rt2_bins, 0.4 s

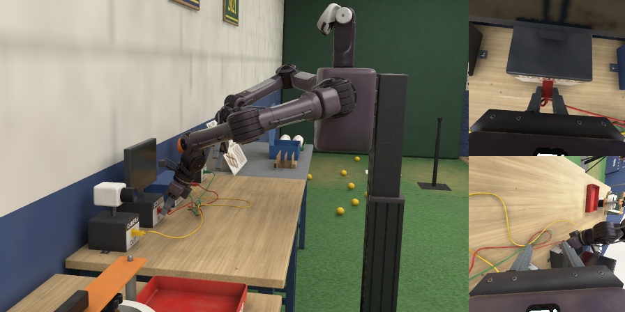R 509 -91 183, 0 71 -71, 0 71 71, 60. L 636 155 47, 47 0 -88, 1 -100 0, 20. Base. Camera 103 1804 558, 17 -97 -18, -98 -18 2

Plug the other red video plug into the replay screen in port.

0 128 128 128 128 128 128 116 127 128 128 128 128 128 255 128 128 128
